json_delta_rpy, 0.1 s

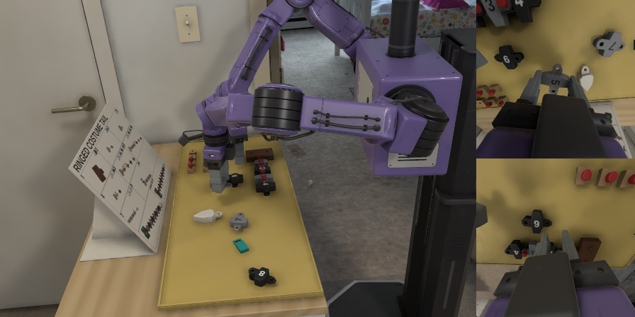R 478 -107 853, 0 0 -100, 36 -93 0, 27. L 513 44 861, 1 0 -100, 17 98 0, 54. Base. Camera 328 1081 1500, 11 -87 -48, -99 -8 -8

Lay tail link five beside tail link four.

{"right": {"position": {"x": 20.9, "y": -19.0, "z": -0.3}, "rotation": {"roll": -0.1, "pitch": -0.1, "yaw": -3.0}}, "left": {"position": {"x": -12.4, "y": 1.5, "z": -0.2}, "rotation": {"roll": 0.1, "pitch": 0.1, "yaw": 10.4}, "grip": 0.43}}
